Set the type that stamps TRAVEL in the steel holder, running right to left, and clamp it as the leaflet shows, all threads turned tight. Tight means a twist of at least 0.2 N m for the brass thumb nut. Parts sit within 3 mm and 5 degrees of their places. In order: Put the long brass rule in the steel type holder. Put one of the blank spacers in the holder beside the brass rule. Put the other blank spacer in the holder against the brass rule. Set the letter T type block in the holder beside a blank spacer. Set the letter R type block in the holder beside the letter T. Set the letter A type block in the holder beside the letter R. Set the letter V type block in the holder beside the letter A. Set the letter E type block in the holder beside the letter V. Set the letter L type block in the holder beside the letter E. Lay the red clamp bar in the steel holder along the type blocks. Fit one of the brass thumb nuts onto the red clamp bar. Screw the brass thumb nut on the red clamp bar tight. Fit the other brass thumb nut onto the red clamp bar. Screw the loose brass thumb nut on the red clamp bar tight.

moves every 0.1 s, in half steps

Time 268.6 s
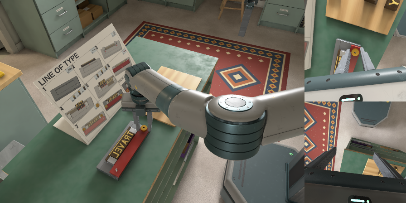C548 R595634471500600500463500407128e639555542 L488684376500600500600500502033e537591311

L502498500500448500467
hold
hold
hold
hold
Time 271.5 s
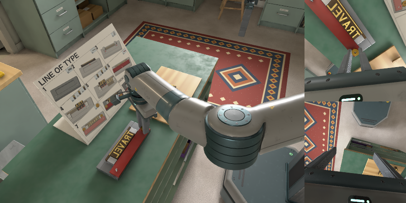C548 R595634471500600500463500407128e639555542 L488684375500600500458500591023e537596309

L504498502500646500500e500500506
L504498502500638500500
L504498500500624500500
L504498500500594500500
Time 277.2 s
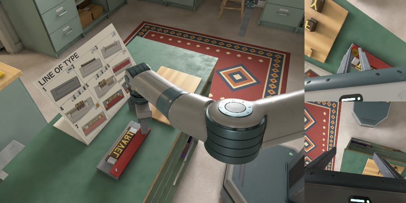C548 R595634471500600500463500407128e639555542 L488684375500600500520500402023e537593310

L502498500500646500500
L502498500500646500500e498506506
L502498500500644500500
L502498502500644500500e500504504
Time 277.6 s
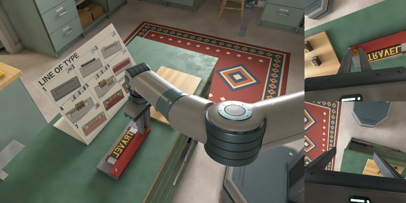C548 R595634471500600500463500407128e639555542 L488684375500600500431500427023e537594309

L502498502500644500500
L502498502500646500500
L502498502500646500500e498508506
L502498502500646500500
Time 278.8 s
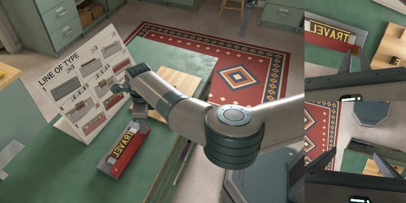C548 R595634471500600500463500407128e639555542 L488684375500600500515500599023e537596309

L504498500500602500500
L504498500500564500500e498504504
hold
hold
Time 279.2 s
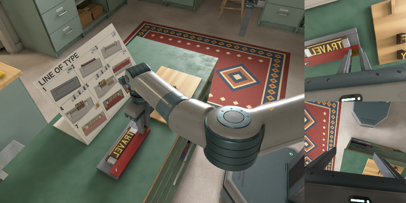C548 R595634471500600500463500407128e639555542 L488684376500600500556500583023e537597309

hold
hold
L504498500500500500510
hold
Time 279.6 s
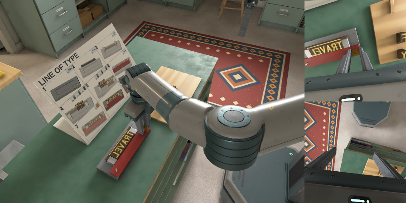C548 R595634471500600500463500407128e639555542 L488684376500600500558500581033e537597309

hold
hold
L502498500500490500500
L502498500500472500500
L502498500500444500500
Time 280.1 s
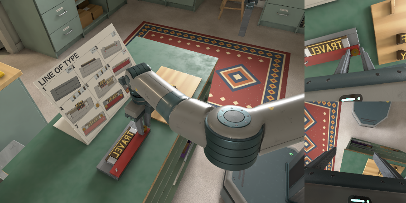C548 R595634471500600500463500407128e639555542 L488684376500600500554500584033e537597309

L502498500500408500500e496498506
L502498500500380500500
Re498502500 L502496500500362500500e498494508
L502496500500358500500
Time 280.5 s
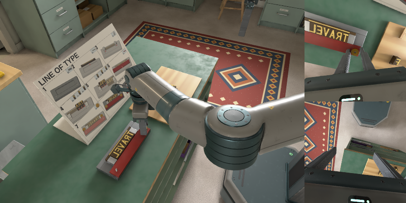C548 R595634471500600500463500407128e639555542 L488684376500600500495500600033e537597309

L502496500500356500500e498492508
L502498500500356500500
L502498500500356500500
L502498500500354500500e500498504
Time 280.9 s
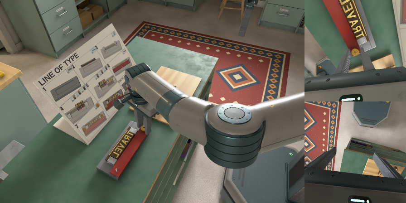C548 R595634471500600500463500407128e639555542 L488684376500600500422500563033e537596309

L502498500500354500500
L502498500500354500500
L502496500500356500500e496496510
L502498500500356500500
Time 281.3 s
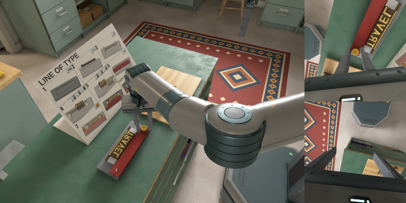C548 R595634471500600500463500407128e639555542 L488684376500600500401500483033e537595309

L502498500500356500500
L504500500500356500500e498496508
L502498500500356500500
L502496500500356500500
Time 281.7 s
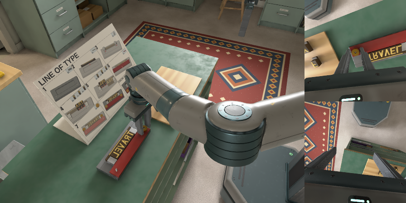C548 R595634471500600500463500407128e640555542 L488685376500600500447500415033e537594309

L502496500500370500500e498494508
L502498500500394500500
L502498500500430500500
L502498500502462500500
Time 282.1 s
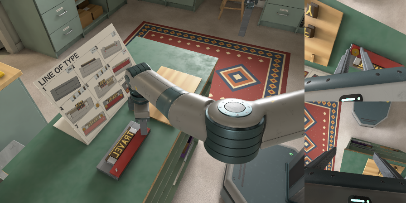C548 R595634471500600500463500407128e639555542 L488684376500600500511500401033e537593310

L504498498502486500467
hold
L504498500500500500500
hold
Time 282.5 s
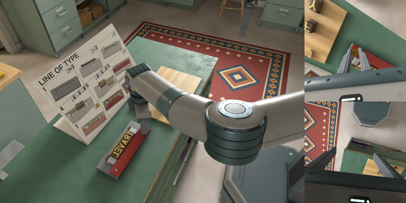C548 R595634471500600500463500407128e639555542 L488684375500600500517500401023e537593309

L504498500500522500500
L504498500500558500500
L504498500500596500500e498504506
L504498500500624500500
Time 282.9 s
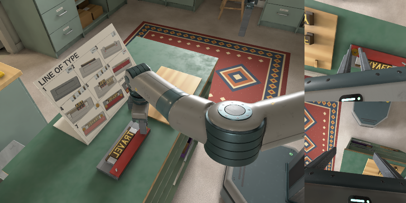C548 R595634471500600500463500407128e639555542 L488684375500600501482501402023e537594309

L504498500498638500500
L502498500498644500500e498506508
L502498500500646500500
L502498500500646500500
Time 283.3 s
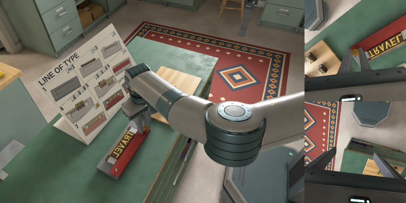C548 R595634471500600500463500407128e639555542 L488684375500600500415500447023e537594309

L502498500500644502500e496506508
L502498500500644502500
L502498500500646502500
L502498500500646502500e498506506
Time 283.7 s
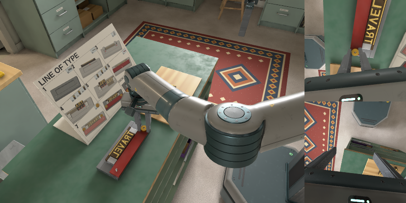C548 R595634471500600500463500407128e639554542 L488684375500600500404500529023e537595309

L502498500500646502500
L502498500500644502500
L502498500500644502500e498506506
L502498500500636502500
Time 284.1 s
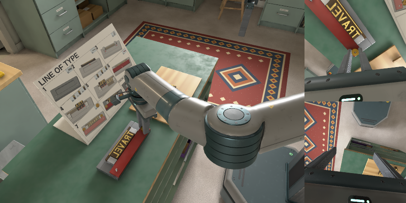C548 R595634471500600500463500407128e639555542 L488685375500600500449500586023e537596309

L502498500500626500500
L502498500502604500500
L502498500502584500500e498506502
L502498500502572500500
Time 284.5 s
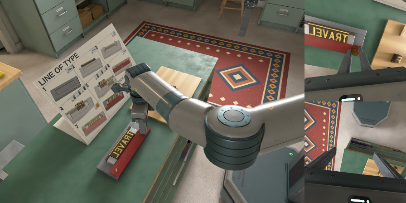C548 R595634471500600500463500407128e640555542 L488685375500600500512500599023e537597309

L502498500500572500500
L502498500500570500500
L502498500500564500500e498502504
L502498500500544500500
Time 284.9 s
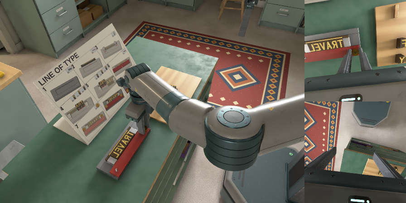C548 R595634471500600500463500407128e639555542 L488685375500600500551500586023e537597309

L504498500500526500500
hold
hold
hold
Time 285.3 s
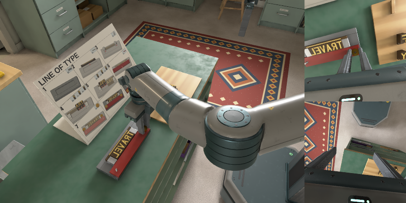C548 R595634471500600500463500407128e639555542 L488685375500600500556500583023e537597309

L502498500500504500510
hold
L502496500
L502480502
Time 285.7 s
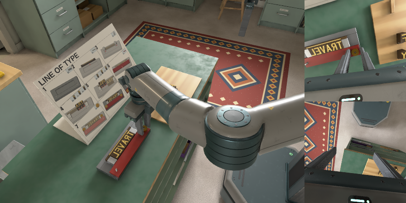C548 R595634471500600500463500407128e639555542 L488684375500600500558500582033e537597309

L504464502500498500500
L514462510500484500500
L528474521500464500500
L547488539500436500500e496486514
